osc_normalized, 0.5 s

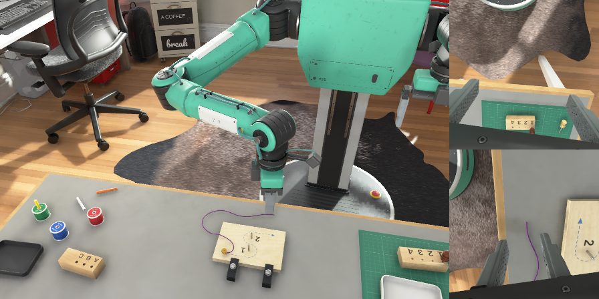R 595 -136 827, 0 -1 -100, 96 26 0, 40. L 431 181 995, 0 0 -100, 0 100 0, 110. Camera 1214 -19 1488, -73 -27 -63, -31 95 -4

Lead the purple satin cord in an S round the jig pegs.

[0.030, 0.003, -0.122, 0.019, -0.002, -0.014, 0.61, 0.000, 0.000, 0.000, 0.000, 0.000, 0.000, -1.00]
